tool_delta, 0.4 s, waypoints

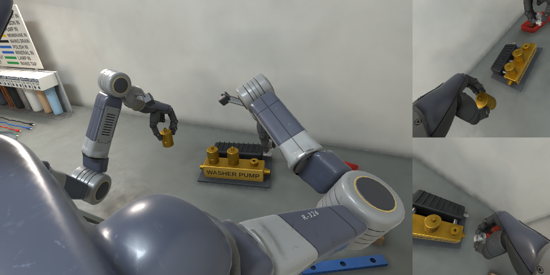R 136 436 655, 0 100 -1, 57 1 83, 14, tips 15 31 124, 24 60 126, 6 61 125, -10 43 56, -22 42 51. L -178 417 749, 0 100 0, -68 0 -73, 30, tips 15 -24 124, 23 -70 125, 6 -69 126, -10 -43 56, -22 -42 51. Base. Camera 594, -6 51 86, 99 11 0

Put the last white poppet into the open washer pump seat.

R554515526500500499486t502511497i499493498m500495498r500500500l501498501 L499500500501500500486t502486497i499509498m500506498r500500500l501500500 B500500500
